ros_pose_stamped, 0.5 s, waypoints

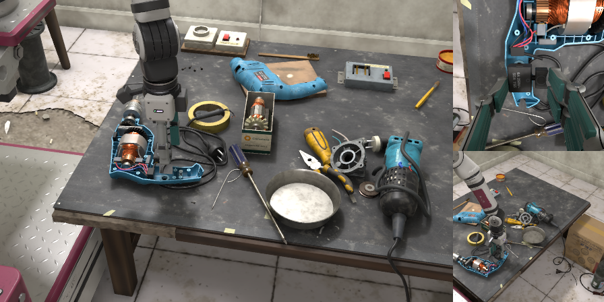R 171 -464 95, 0 -1 -100, 99 12 -1, 51. Camera -625 -730 800, 75 13 -65, 18 -98 1
pose: {position: {x: 0.1713, y: -0.4637, z: 0.0947}, orientation: {x: 0.664, y: 0.748, z: -0.004, w: 0.001}}
gripper: {position: 0.0509}

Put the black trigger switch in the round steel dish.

pose: {position: {x: 0.1653, y: -0.5239, z: 0.1278}, orientation: {x: 0.693, y: 0.721, z: -0.021, w: 0.010}}
gripper: {position: 0.0498}
